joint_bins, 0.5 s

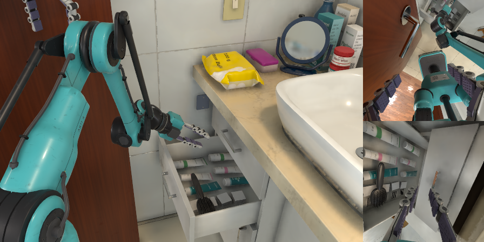R joints -17 65 158 -51 67 -17, 700 -167 653, 57 -57 -59, 42 -41 81, 32. L joints -12 -7 85 0 90 12, 406 98 1080, 0 0 -100, 0 -100 0, 116. Torso joints 13. Camera -113 -530 1349, 72 39 -57, 48 -88 0

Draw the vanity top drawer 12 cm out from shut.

143 151 119 113 110 128 70 128 128 128 128 128 128 255 128
